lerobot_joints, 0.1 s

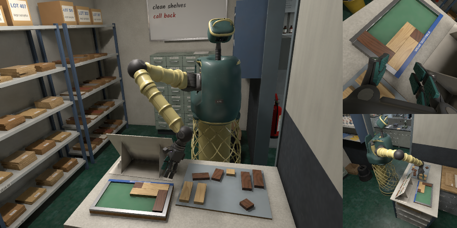R joints 119 36 35 106 84 68 137, 754 -328 129, 14 -42 -90, -95 -30 0, 64. Torso joints 756. Base. Camera 1777 -174 860, -93 -10 -36, -9 99 -5
{"j1.pos": 118.6, "j2.pos": 35.5, "j3.pos": 35.2, "j4.pos": 105.6, "j5.pos": 83.7, "j6.pos": 67.6, "j7.pos": 137.2, "grip.pos": 57, "t1.pos": 756.3, "forward.pos": 0.0, "left.pos": 0.0, "turn_left.pos": 0.0}

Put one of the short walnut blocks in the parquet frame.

{"j1.pos": 119.1, "j2.pos": 33.3, "j3.pos": 36.5, "j4.pos": 111.7, "j5.pos": 79.6, "j6.pos": 65.5, "j7.pos": 135.3, "grip.pos": 57, "t1.pos": 756.4, "forward.pos": 0.0, "left.pos": 0.0, "turn_left.pos": 0.0}
